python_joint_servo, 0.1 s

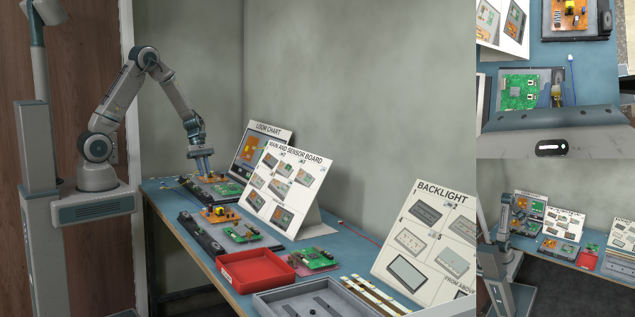R joints 3 28 7 120 -46 46 -45, 486 -77 946, -2 -47 -88, -100 7 -2, 19. Torso joints 547. Base. Camera -392 -1655 1431, 54 81 -23, 83 -55 0
arm.servo_j([0.045, 0.485, 0.131, 2.088, -0.802, 0.810, -0.784])
arm.gripper.move(0.019)
torso.move(0.547)
base.move(0.000, 0.000, 0.000)

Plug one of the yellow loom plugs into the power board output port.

arm.servo_j([-0.096, 0.537, 0.008, 2.244, -1.040, 0.838, -0.489])
arm.gripper.move(0.000)
